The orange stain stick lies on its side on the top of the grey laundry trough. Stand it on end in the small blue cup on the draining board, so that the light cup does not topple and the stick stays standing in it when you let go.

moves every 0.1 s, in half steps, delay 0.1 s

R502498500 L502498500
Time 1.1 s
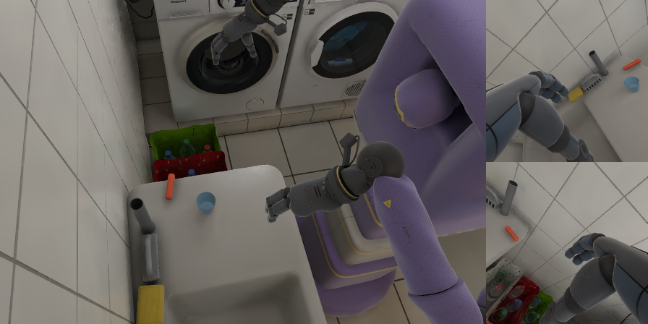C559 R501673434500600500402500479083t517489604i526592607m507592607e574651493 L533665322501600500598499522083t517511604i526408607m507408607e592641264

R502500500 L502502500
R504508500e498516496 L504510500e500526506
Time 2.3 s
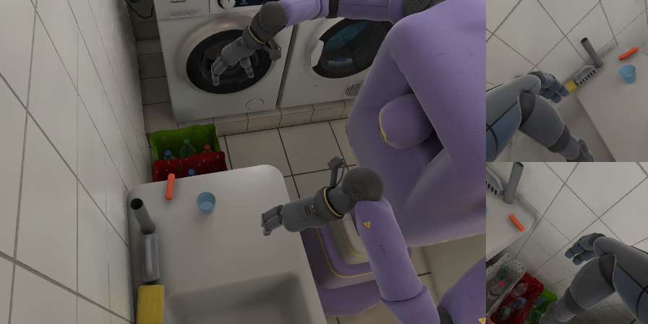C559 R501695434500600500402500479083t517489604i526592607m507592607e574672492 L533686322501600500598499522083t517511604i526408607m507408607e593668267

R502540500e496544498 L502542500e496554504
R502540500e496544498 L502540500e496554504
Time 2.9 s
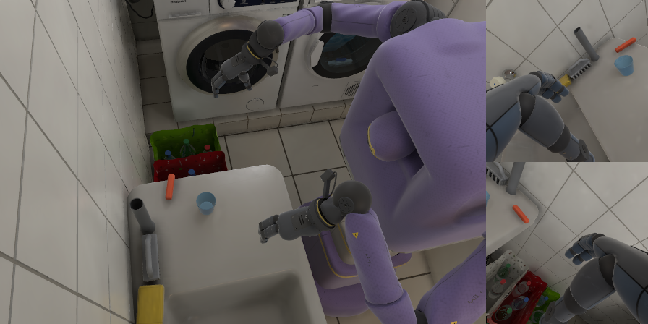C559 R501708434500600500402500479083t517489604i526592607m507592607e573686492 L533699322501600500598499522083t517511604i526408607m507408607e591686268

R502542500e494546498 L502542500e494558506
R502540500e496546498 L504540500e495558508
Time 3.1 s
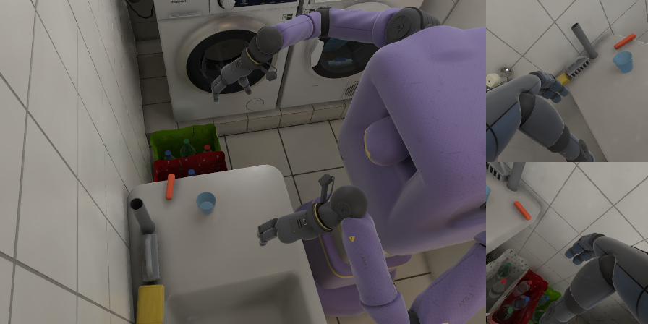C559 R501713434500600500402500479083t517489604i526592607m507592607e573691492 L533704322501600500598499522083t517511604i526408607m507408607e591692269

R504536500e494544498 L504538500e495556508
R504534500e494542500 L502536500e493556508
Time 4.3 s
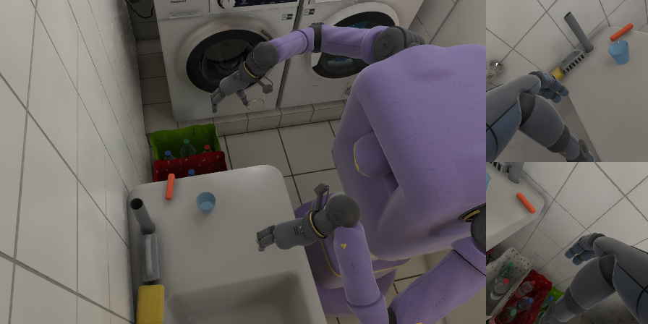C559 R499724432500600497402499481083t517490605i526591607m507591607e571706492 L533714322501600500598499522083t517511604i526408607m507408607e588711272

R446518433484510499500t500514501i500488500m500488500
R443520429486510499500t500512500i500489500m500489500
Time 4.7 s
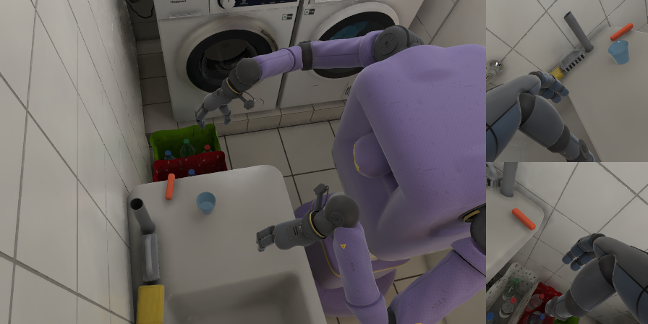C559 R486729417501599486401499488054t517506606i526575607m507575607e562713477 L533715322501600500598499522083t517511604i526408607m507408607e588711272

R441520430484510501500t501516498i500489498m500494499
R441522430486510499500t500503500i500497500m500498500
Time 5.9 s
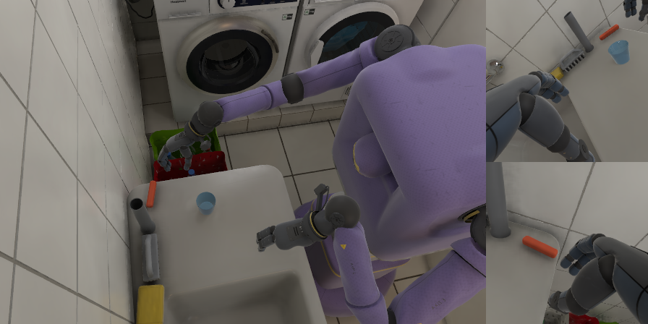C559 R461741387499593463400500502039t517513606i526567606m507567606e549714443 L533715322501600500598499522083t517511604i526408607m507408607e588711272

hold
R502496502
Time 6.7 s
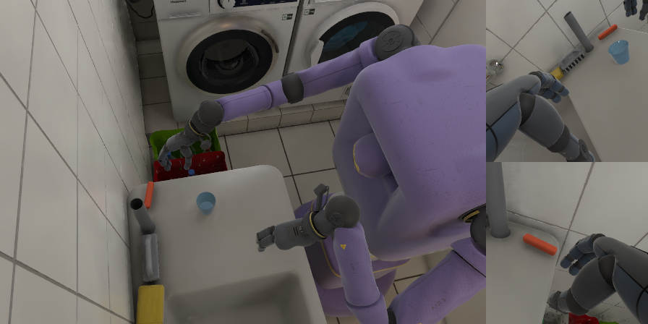C559 R461741387499593463400500502039t517513606i526567606m507567606e549714443 L533715322501600500598499522083t517511604i526408607m507408607e588711272

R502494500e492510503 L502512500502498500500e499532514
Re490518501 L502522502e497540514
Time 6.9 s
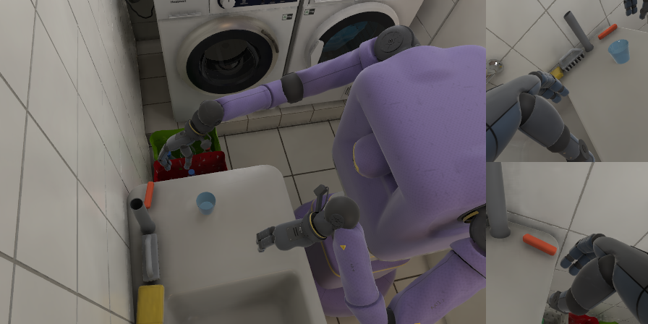C559 R462740387499593463400500502039t517513606i526567606m507567606e549714444 L533716321501600500598499522083t517511604i526408607m507408607e589712273

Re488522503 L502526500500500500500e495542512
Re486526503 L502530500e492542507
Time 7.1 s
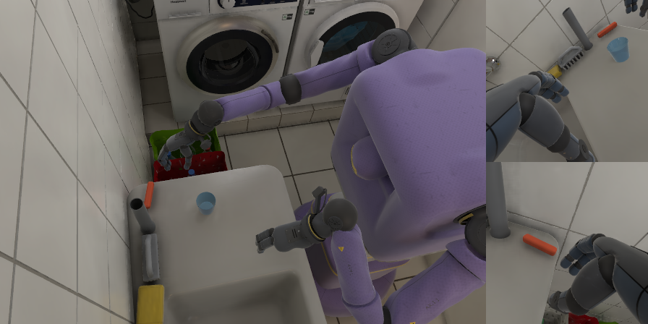C559 R461740387499593463400500502039t517513606i526567606m507567606e548716444 L533719322501600501597499522083t517511604i526408607m507408607e588717274

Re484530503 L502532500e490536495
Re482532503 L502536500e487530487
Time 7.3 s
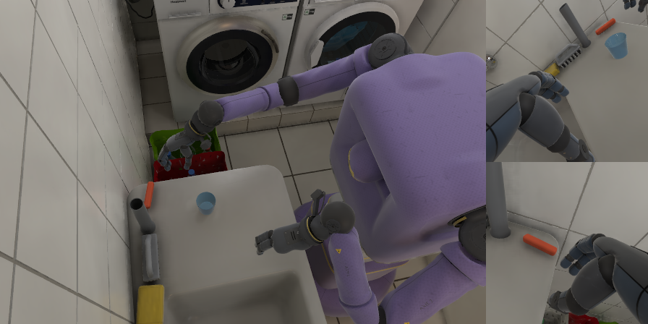C559 R462740387499593463400500502039t517513606i526567606m507567606e546720445 L533723322501600501598499522083t517511604i526408607m507408607e588722275

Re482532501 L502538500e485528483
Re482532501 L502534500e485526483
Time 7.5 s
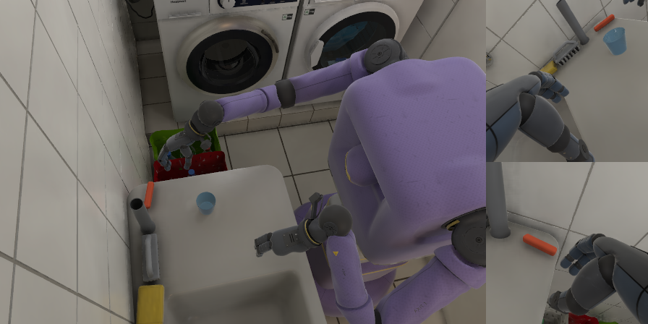C559 R461740387499593463400500502039t517513606i526567606m507567606e545723446 L533727322501600501598499522083t517511604i526408607m507408607e587725274

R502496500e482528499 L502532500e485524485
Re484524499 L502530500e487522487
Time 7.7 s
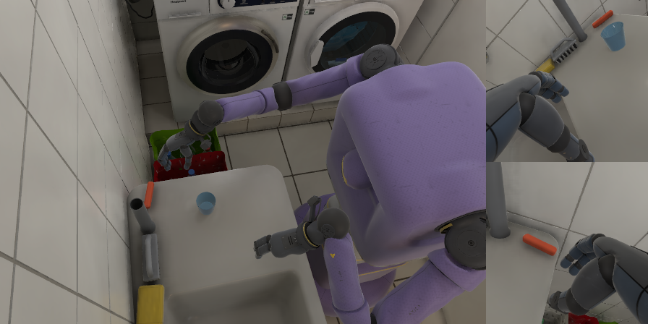C559 R461740387499593463400500502039t517513606i526567606m507567606e543727446 L533731321501600501598499522083t517511604i526408607m507408607e585728272

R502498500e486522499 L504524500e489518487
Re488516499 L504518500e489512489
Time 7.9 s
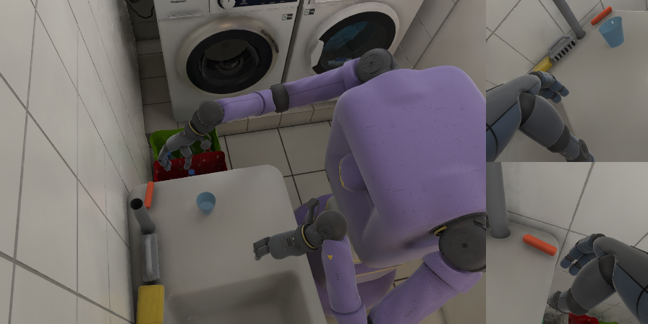C559 R461740387499593463400500502039t517513606i526567606m507567606e541730446 L533735321501600501598499522083t517511604i526408607m507408607e584731270

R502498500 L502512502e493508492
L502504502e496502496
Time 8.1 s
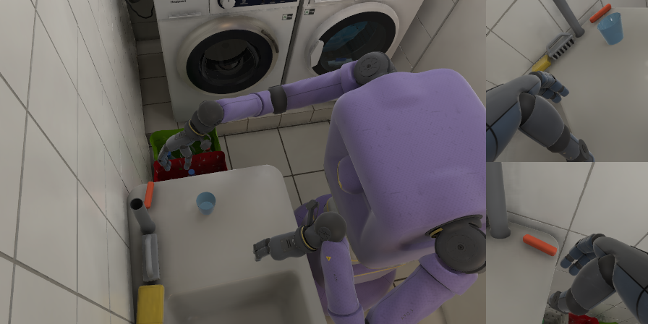C559 R461740387499593463400500502039t517513606i526567606m507567606e540732446 L533737321501600501597499522083t517511604i526408607m507408607e583732269

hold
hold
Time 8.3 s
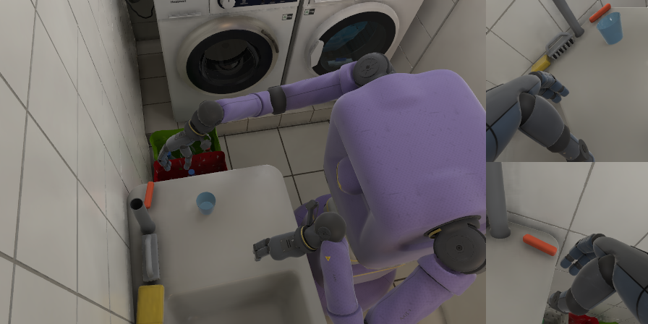C559 R461740387499593463400500502039t517513606i526567606m507567606e539733447 L533737322501600501598499522083t517511604i526408607m507408607e582733269

R498498498
R475496482
R448492465
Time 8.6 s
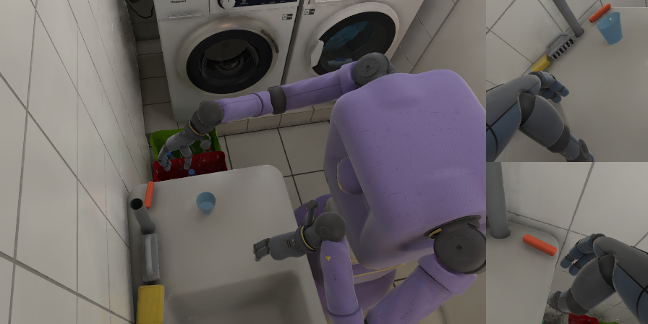C559 R461740387499593463400500502039t517513606i526567606m507567606e539733446 L533737322501600501598499522083t517511604i526408607m507408607e582733269

R437496458500502500500
R439502458
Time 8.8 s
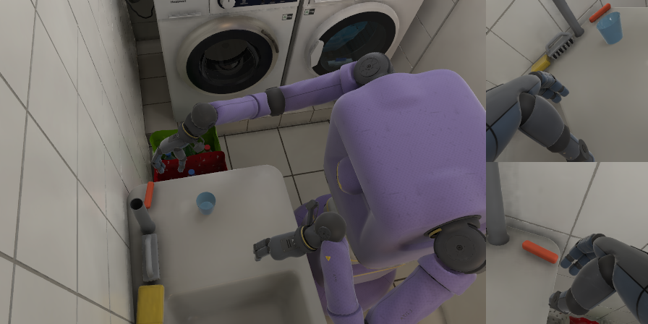C559 R455740383499593463400500502039t517513606i526567606m507567606e536729441 L533737322501600501598499522083t517511604i526408607m507408607e582733268

R450508465
R460512475
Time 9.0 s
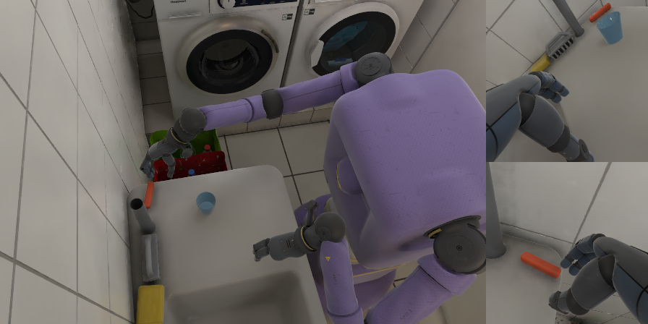C559 R448740378500593463400501503039t517513606i526567606m507567606e533724434 L533737322501600501598499522083t517511604i526408607m507408607e582733269

R475524486
R490532493t500506500i500496501m500496501
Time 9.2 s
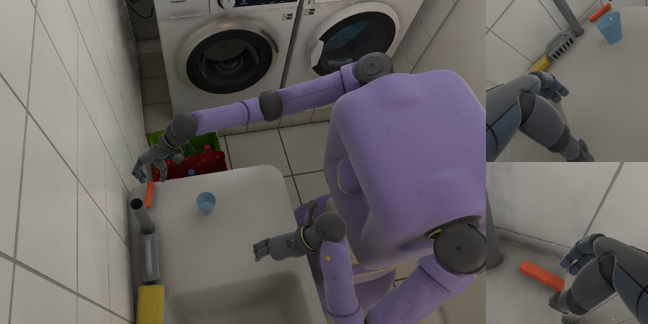C559 R444742375500593463400501503039t517513606i526567606m507567606e531720429 L533737322501600501598499522083t517511604i526408607m507408607e582733269

R498530496
R502522500i500495500m500495500
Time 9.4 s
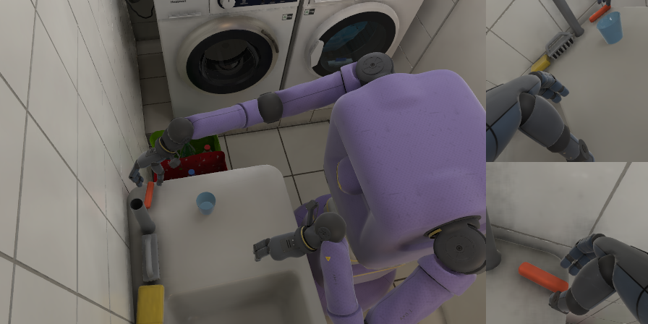C559 R442745374499593463400500503037t517514606i526567606m507567606e531719427 L533737322501600501598499522083t517511604i526408607m507408607e582733269

Rt500504499i500498499m500499499
R504502502t501509498i500494498m500497499
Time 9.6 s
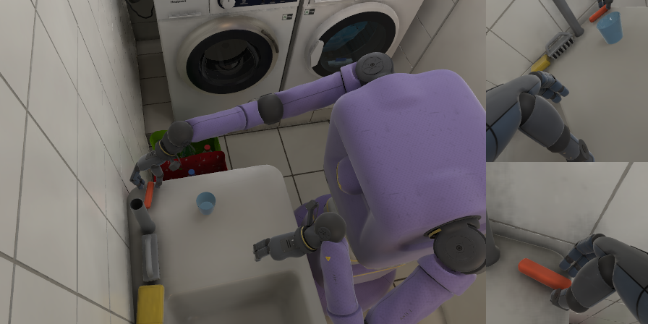C559 R442748374499593463400500503030t517518606i526564607m507564607e532720427 L533737322501600501598499522083t517511604i526408607m507408607e582733269

Rt500500499i500499500m500499500
Rt500503500i500496500m500496500
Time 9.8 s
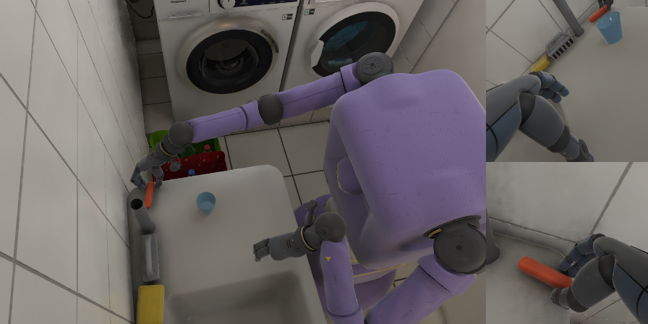C559 R442749374499593463400500503026t517521605i526562606m507562606e532720427 L533737322501600501598499522083t517511604i526408607m507408607e582733269

Ri500496501m500496501
hold
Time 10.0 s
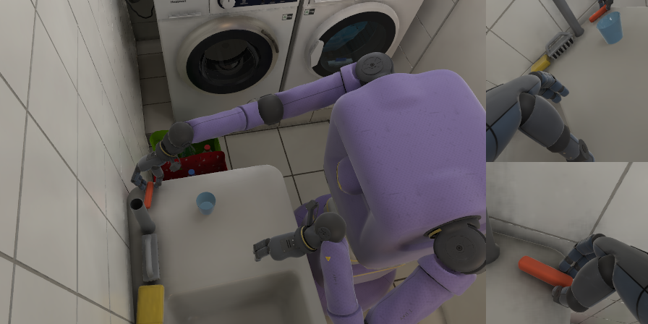C559 R442749374499593463400500503023t517522605i526561606m507561606e532720427 L533737322501600501598499522083t517511604i526408607m507408607e582733269

Rt500503500i500496500m500496500
Ri500495500m500495500
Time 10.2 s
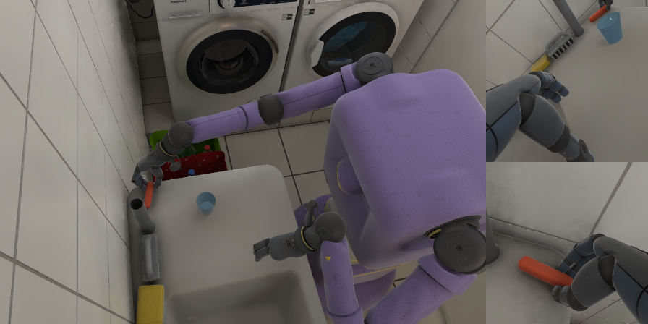C559 R442749374499593463400500503019t517523605i526558607m507558607e532720427 L533737322501600501598499522083t517511604i526408607m507408607e582733269

Rt500498501i500494500m500497500
Rt500503499i500497499m500499499
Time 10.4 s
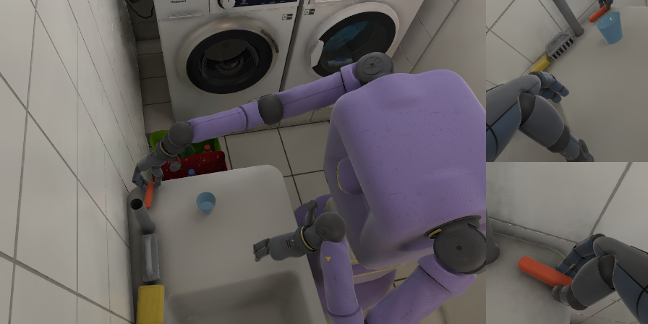C559 R442749374499593463400500503017t517523605i526556607m507556607e532720427 L533737322501600501598499522083t517511604i526408607m507408607e582733269

Rt501511497i500494497m500498498
Rt501519494i500491495m500496498
Rt501518494i500489495m500495498
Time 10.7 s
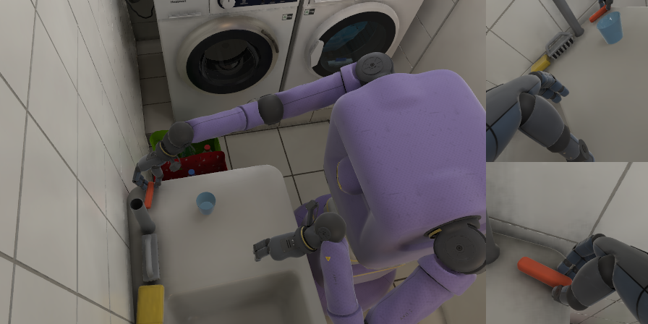C559 R442749374499593463400500503016t517523605i526555606m507555606e532720427 L533737322501600501598499522083t517511604i526408607m507408607e582733269

Ri500488495m500494498
hold
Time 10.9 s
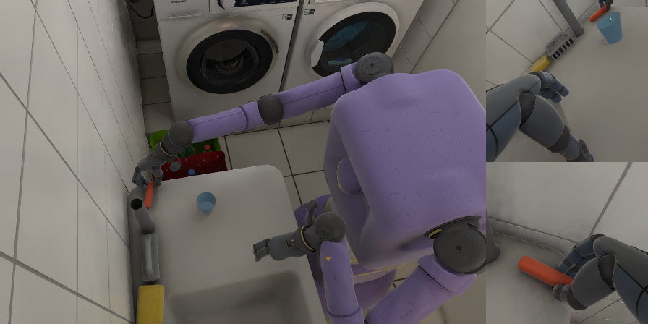C559 R442749374499593463400500503015t517525605i526555606m507555606e532720427 L533737322501600501598499522083t517511604i526408607m507408607e582733268

hold
R506480498510496505500
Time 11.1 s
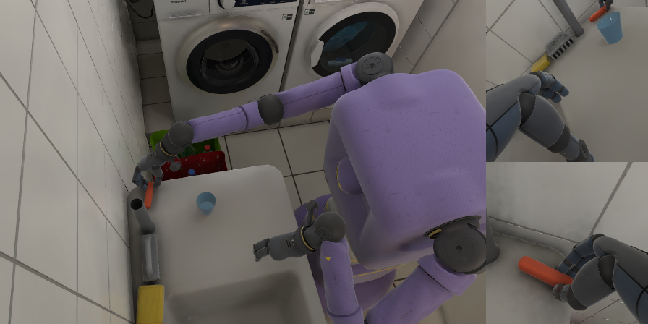C559 R442749374499593463400500503015t517525605i526555606m507555606e532720427 L533737322501600501598499522083t517511604i526408607m507408607e582733268

R510462495521490511500
R514452493527486514500t501514496i500490496m500495498
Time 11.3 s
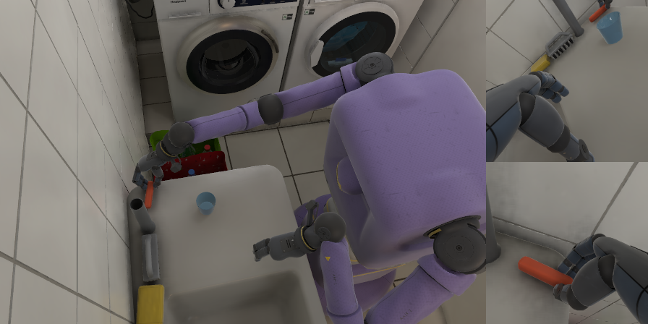C559 R442746374497595468400497500015t517525605i526555606m507555606e532720427 L533737322501600501598499522083t517511604i526408607m507408607e582733269

R518452493529484516500t501511497i500492497m500496499
R521452491531484516500
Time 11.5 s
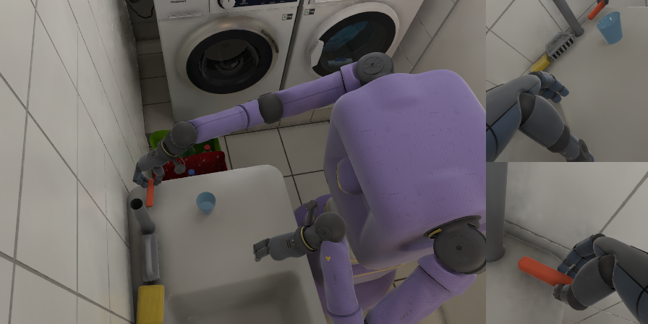C559 R443742373494597478400492494015t517525605i526555606m507555606e531719427 L533737322501600501598499522083t517511604i526408607m507408607e582733269

R525454490531484516500
R529456488531484514500
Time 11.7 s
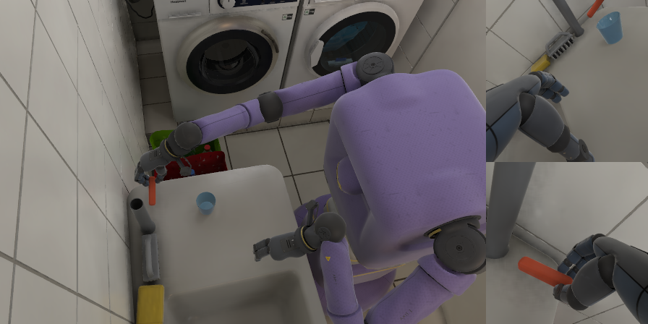C559 R445737373488599489402487487015t517525605i526555606m507555606e531718427 L533737322501600501598499522083t517511604i526408607m507408607e582733269

R531460486531484514500
R533462484529484516500
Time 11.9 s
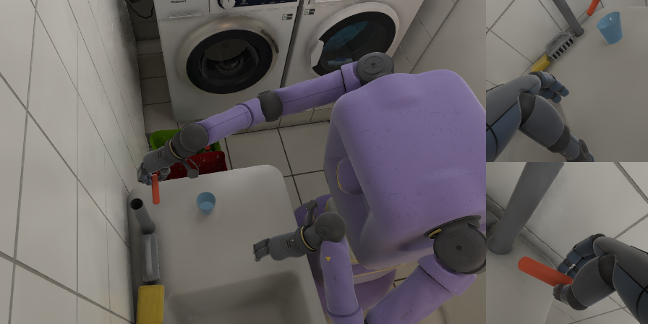C559 R448733372483599500403484480015t517525605i526555606m507555606e530717427 L533737322501600501598499522083t517511604i526408607m507408607e582733269

R537464486529484516500
R539468485531484514500e494488502
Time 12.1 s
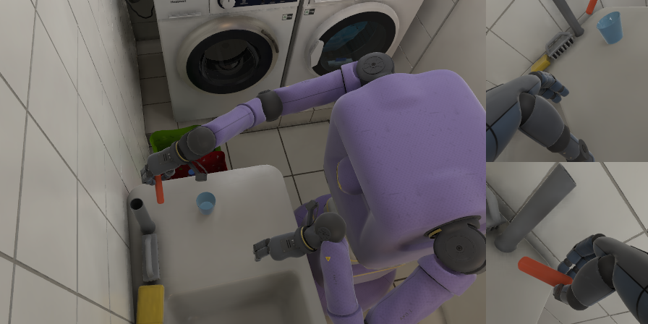C559 R452729370477597510406480472015t517525605i526555606m507555606e530716427 L533737322501600501598499522083t517511604i526408607m507408607e582733269

R539470483531484514500e494486500
R541472483529486514500
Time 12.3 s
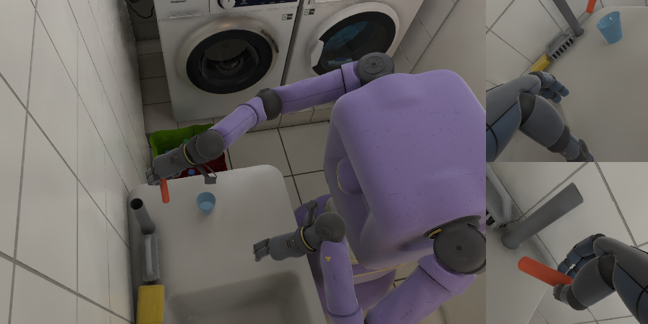C559 R456726369471594520409479464015t517525605i526555606m507555606e530715428 L533737322501600501598499522083t517511604i526408607m507408607e582733269

R543474483529486514500
R545478483531484514500
